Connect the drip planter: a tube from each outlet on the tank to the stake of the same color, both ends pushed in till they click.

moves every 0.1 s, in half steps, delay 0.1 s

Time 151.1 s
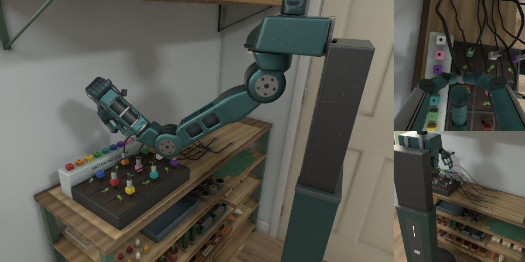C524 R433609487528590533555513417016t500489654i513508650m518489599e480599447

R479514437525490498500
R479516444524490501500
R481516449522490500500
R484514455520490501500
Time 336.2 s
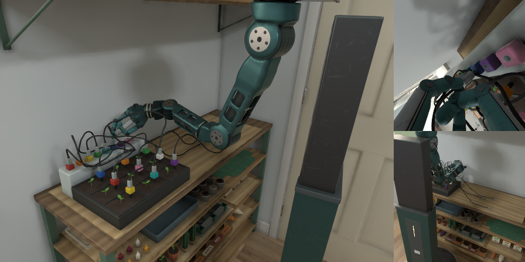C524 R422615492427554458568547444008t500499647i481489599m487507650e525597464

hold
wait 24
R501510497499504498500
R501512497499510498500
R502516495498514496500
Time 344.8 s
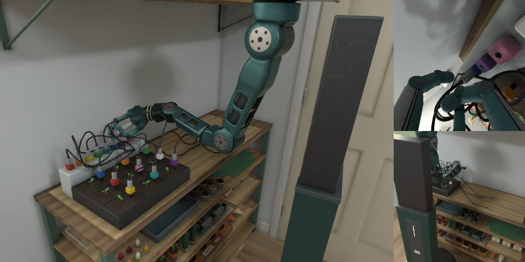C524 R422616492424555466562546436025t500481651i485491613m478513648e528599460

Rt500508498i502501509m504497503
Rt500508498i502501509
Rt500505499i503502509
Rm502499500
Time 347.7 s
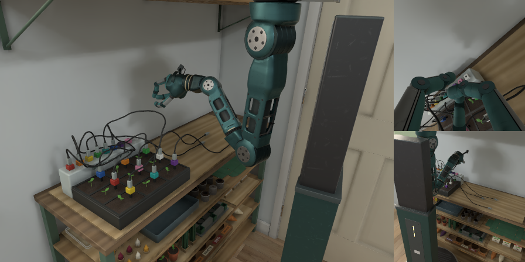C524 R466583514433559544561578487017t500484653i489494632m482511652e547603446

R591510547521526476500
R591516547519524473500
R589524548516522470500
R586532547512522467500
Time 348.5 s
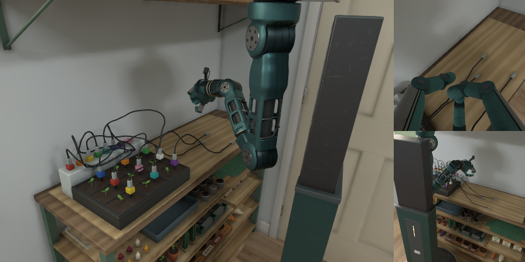C524 R504594535479565573584550480017t500484653i489494632m482511652e550603438

R575562541498512462500
R570566539494510464500
R567572537491506463500
R565576536487504464500
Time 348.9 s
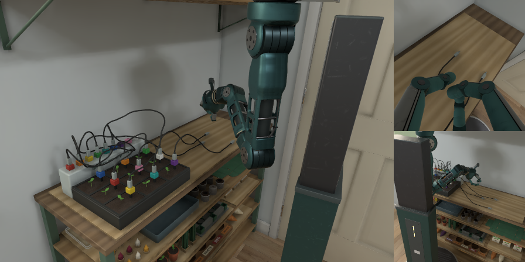C524 R520608543503569572593525472017t500484653i489494632m482511652e549603440

R562578535486502465500
R559580532483498464500
R554582532481494464500
R551586529477490466500
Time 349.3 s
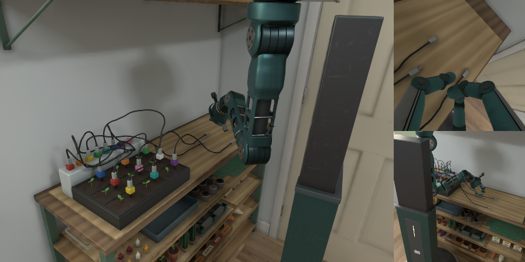C524 R534626551522573564596496471017t500484653i489494632m482511652e548603446

R547584526476488467500
R539570521479490474500
R526552515484492481500
R514528507491494489500
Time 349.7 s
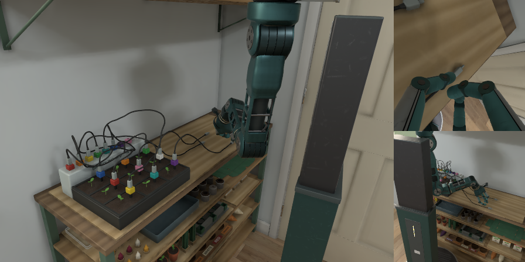C524 R543641556533576555594473480017t500484653i489494632m482511652e547602455

R503508501
hold
R499500498
R501500502
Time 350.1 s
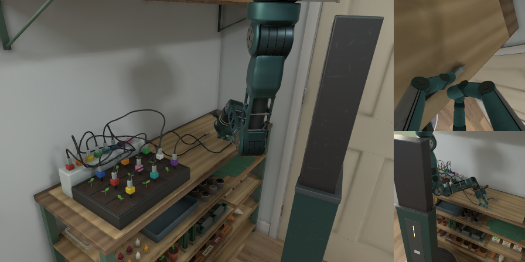C524 R545644556536577553593468484017t500484653i489494632m482511652e547602458

R506502519494502491500
R512502534489502485500
R509510529491500489500
R505520511496500495500
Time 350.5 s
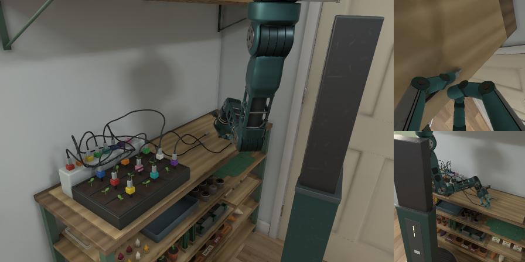C524 R546645561541576550591461485017t500484653i489494632m482511652e546601463

R500524500
R499522498
R499514498
hold
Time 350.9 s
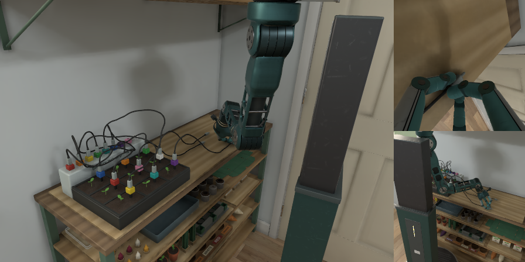C524 R547649561542576549590460485017t500484653i489494632m482511652e546600465

Rt500499500
hold
Ri498499496m503498500
R501504497i492496486m518490493
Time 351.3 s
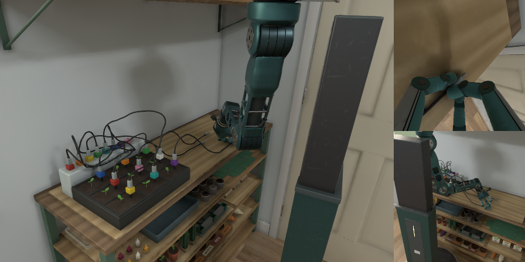C524 R546650562542576549590460485016t500485652i489494632m482511652e546600465

Rt500504501i491495485m521488487
Rt500522492i494496486m521488486
Ri497498488m520488485
Ri499499490
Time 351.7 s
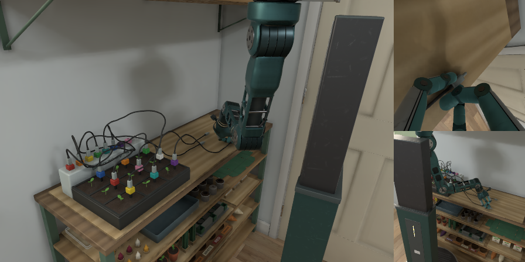C524 R546649561542576549590460485016t500487654i481489615m488507650e546600465

Rt500518490i500500491m522487484
Rt500517491i501500492
Ri501501492m523487484
hold
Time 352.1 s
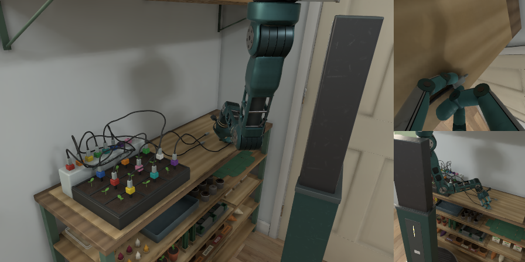C524 R546650561542576549590460485016t500488654i481489603m487507650e546600465

hold
R493476494507500506500
R483446490515502511500
R473418487524502516500
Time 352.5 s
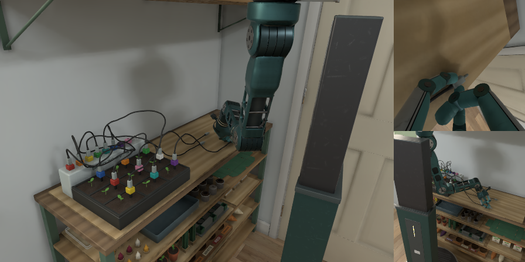C524 R545646561540576552592463484016t500488654i481489599m487507650e546601463

R466406481527500519500
R461402479528500521500
R457404479529498523500
R452408478525496524500
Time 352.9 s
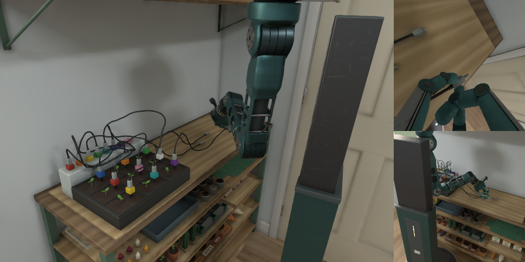C524 R539629558531570564595478478016t500488654i481489599m487507650e547602454

R446412474521494524500
R439416473519490525500
R437422472517488526500
R434426471514486524500
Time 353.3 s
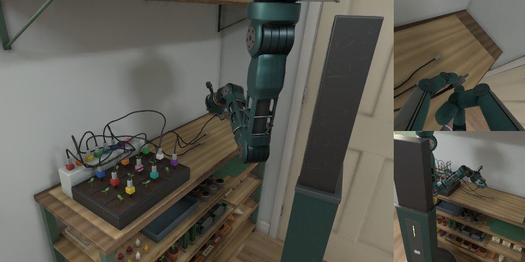C524 R525608552513562577598502482016t500488654i481489599m487507650e547603448

R429430469512484525500
R424434466509482527500
R421440465507480527500
R418444464504478526500
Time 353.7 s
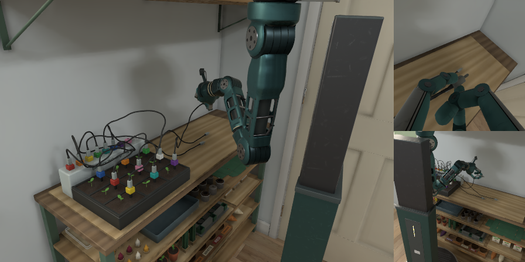C524 R509593545492557582597522495016t500488654i481489599m487507650e547603446

R416448463502478525500
R415454461497476525500
R413460462495474526500
R411464461493472525500
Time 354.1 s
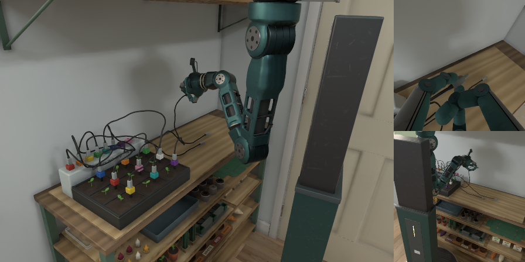C524 R490582536468553578591540510016t500488654i481489599m487507650e546603448

R410470459490472523500
R409476457485472521500
R406484456480470521500
R406490454475470519500
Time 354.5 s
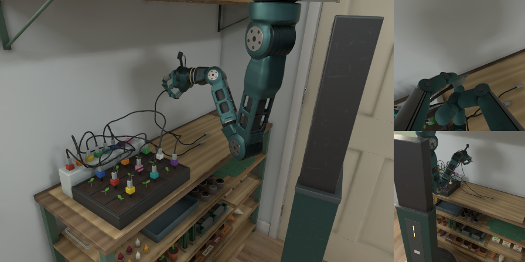C524 R473576528448552567582553522016t500488654i481489599m487507650e542602454

R408496455471470518500
R408506453466470516500
R410516455460470512500
R415530455451472507500
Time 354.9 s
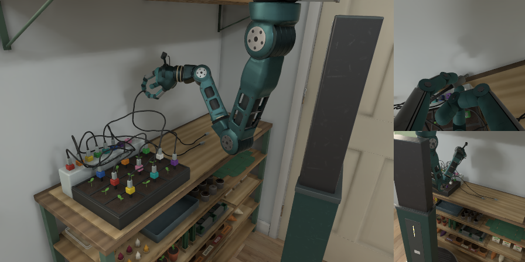C524 R449576516427557538567570525016t500488654i481489599m487507650e535601460

R422542456443474504500
R434556460438478502500
R448566467435482499500
R462576476434488492500
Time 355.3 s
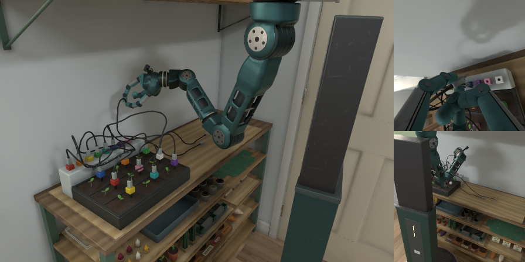C524 R434586506422563498563578504016t500488654i481489599m487507650e528598465

R474582483433492490500
R482584488435496488500
R489584494438500486500
R495570498449502486500
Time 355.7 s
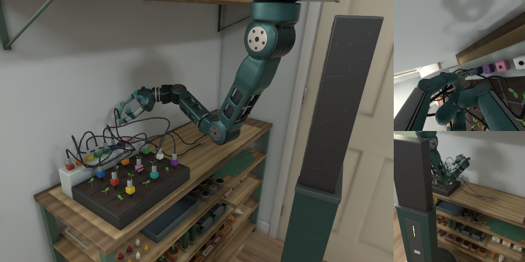C524 R428604501428559463569566471016t500488654i481489599m487507650e525596469

R497554499463502489500
R500530500480500493500
hold
hold
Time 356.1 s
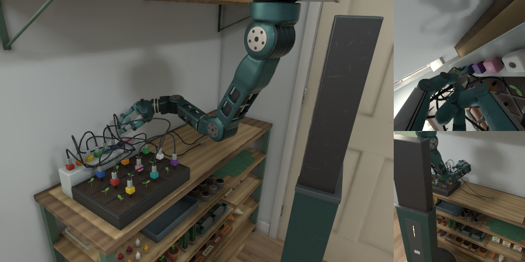C524 R428613501432553450573553457016t500488654i481489599m487507650e524594472

hold
hold
hold
hold
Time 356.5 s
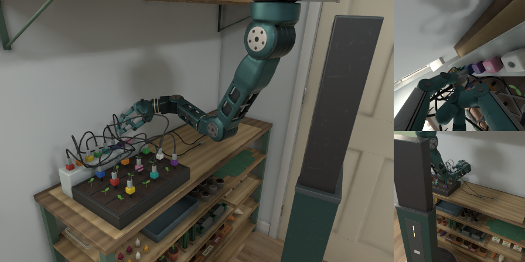C524 R428613501432554450573553457016t500488654i481489599m487507650e523594472

R501514502498500501500
R503526501496500502500
R503526501
R501520502
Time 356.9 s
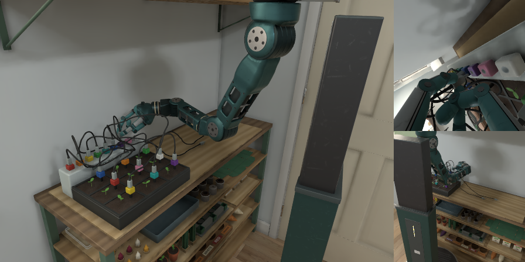C524 R428617501432553449573552456016t500488654i481489599m487507650e524594472

R501516502
R500518500
R500524500
R500528500
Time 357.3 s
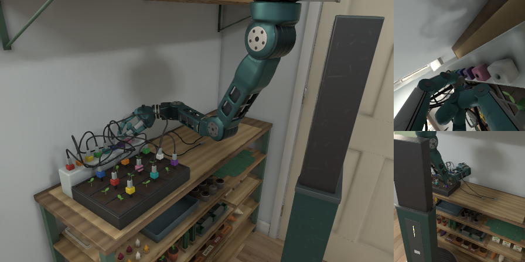C524 R428619501431552449572553456016t500488654i481489599m487507650e523594472

R497524499
R497520499
R497512499
R497504499
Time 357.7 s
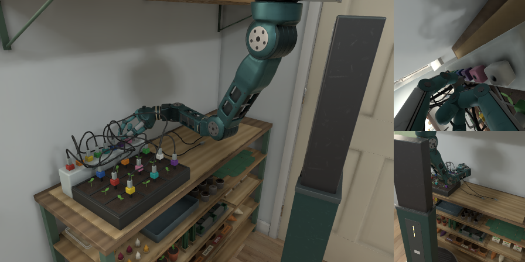C524 R429620501431551449572553456016t500488654i481489599m487507650e523594473

R497502499
hold
hold
Rt500500499m505497496
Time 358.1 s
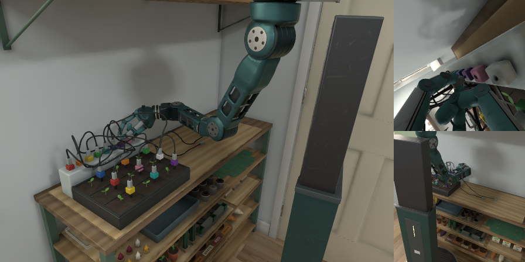C524 R428620501431552449573553456016t500488654i481489599m487507650e524594472

Rt500482501m487507501
Rm487507500
Rt500483500m485509501
Rt500495498m498501502
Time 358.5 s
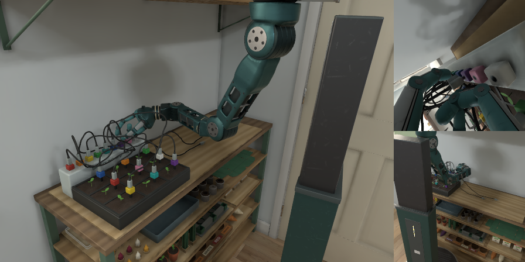C524 R428620501432553449573552456031t500475655i481489599m479512650e524594472

Rt500505497m505497502
Rt500511496
Rt500511495m505497500
Rt500508496
